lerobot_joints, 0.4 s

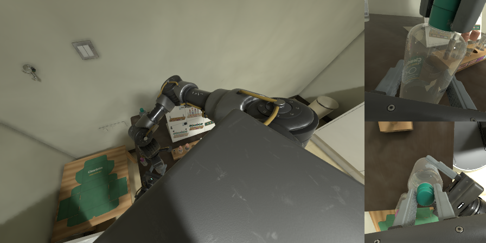R joints 69 13 -112 106 -70 -27 107, 362 -100 153, -1 0 -100, -97 25 1, 27. L joints 13 10 -81 63 14 16 -157, 366 -108 64, 46 -86 -22, -88 -47 0, 62. Torso joints 928. Base. Head -44 54. Camera 102 -50 864, 42 -41 -81, -70 -72 0
{"right_j1.pos": 68.6, "right_j2.pos": 12.9, "right_j3.pos": -111.7, "right_j4.pos": 105.8, "right_j5.pos": -69.7, "right_j6.pos": -26.7, "right_j7.pos": 106.7, "right_grip.pos": 25, "left_j1.pos": 13.4, "left_j2.pos": 9.6, "left_j3.pos": -80.5, "left_j4.pos": 63.1, "left_j5.pos": 14.4, "left_j6.pos": 16.3, "left_j7.pos": -156.8, "left_grip.pos": 56, "t1.pos": 928.0, "forward.pos": 0.0, "left.pos": 0.0, "turn_left.pos": 0.0, "pan.pos": -44.1, "tilt.pos": 54.4}

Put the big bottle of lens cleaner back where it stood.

{"right_j1.pos": 67.9, "right_j2.pos": 12.9, "right_j3.pos": -110.5, "right_j4.pos": 105.6, "right_j5.pos": -71.2, "right_j6.pos": -27.2, "right_j7.pos": 124.4, "right_grip.pos": 17, "left_j1.pos": 13.1, "left_j2.pos": 9.6, "left_j3.pos": -80.3, "left_j4.pos": 63.4, "left_j5.pos": 14.8, "left_j6.pos": 15.8, "left_j7.pos": -156.8, "left_grip.pos": 47, "t1.pos": 927.5, "forward.pos": -0.1, "left.pos": 0.0, "turn_left.pos": 0.0, "pan.pos": -44.0, "tilt.pos": 54.4}
